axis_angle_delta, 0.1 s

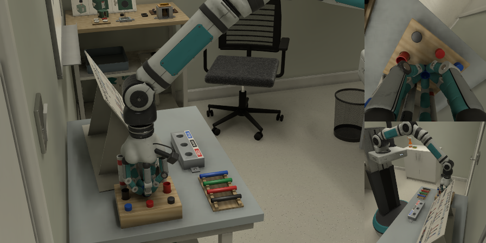R 703 162 63, 0 0 -100, 100 2 0, 15, tips 0 -16 147, 15 -5 146, 9 13 147, -9 12 146, -15 -5 146. Base. Camera 490 1110 714, 11 -89 -44, -99 -11 -3

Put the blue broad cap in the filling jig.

position: 0.0 0.0 0.0; gripper: 0.0; thumb: 0.0 0.9 -0.5; index: -1.1 0.4 -0.6; middle: -0.8 -1.1 -0.7; ring: 0.9 -1.1 -0.7; little: 1.2 0.4 -0.6
base: 0.0 0.0 0.0
